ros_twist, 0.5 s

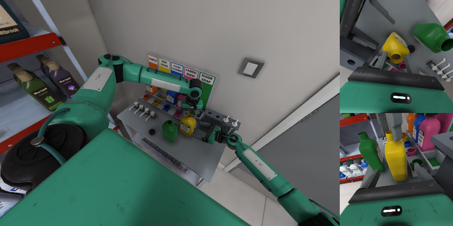R 551 117 107, 6 95 -30, 100 -6 -1, 100. L 557 188 181, 1 0 -100, -46 89 0, 52. Base. Camera 121 43 736, 54 35 -76, 55 -84 0

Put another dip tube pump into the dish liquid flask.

right_twist: {linear: {x: 0.012, y: 0.132, z: -0.031}, angular: {x: -0.01, y: -0.02, z: 0.00}}
right_gripper: {position: 0.100}
left_twist: {linear: {x: 0.022, y: -0.013, z: 0.074}, angular: {x: 0.00, y: 0.00, z: 0.09}}
left_gripper: {position: 0.036}
cmd_vel: {linear: {x: 0.000, y: 0.000}, angular: {z: 0.000}}
